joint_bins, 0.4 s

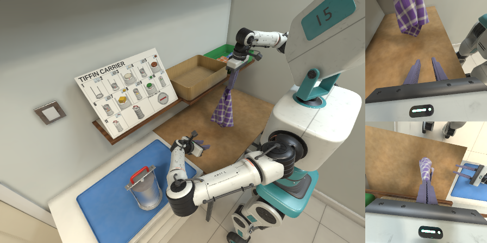R joints 117 27 -85 97 -69 101 -109, 427 -89 399, 10 1 -99, -4 100 1, 2. L joints 73 64 -100 104 -46 43 -83, 407 135 117, 0 -79 -62, -100 0 0, 39. Torso joints 401. Base. Camera 30 641 900, 54 -49 -69, -70 -71 -5

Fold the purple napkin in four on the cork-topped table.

128 126 128 127 127 127 104 6 128 128 128 128 128 128 128 77 128 128 128 128
